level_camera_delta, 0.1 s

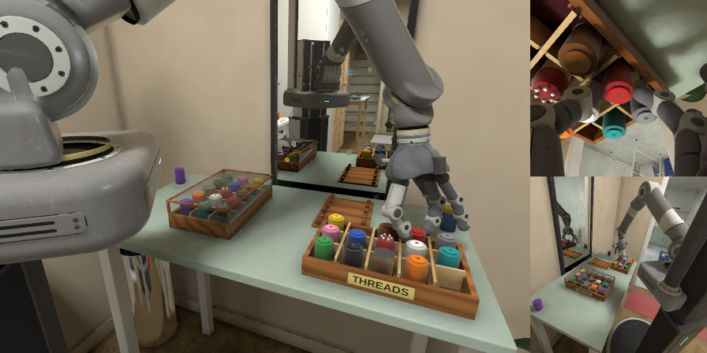R 310 301 545, 11 98 -16, 93 -4 36, 32, tips 0 -29 175, 30 94 176, 0 26 178, -30 94 176. Base. Camera 375, 0 32 95, 100 1 0

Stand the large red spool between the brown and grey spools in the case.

R500501500500500500507t500496500i500500500m500504500r500500500 B500500500
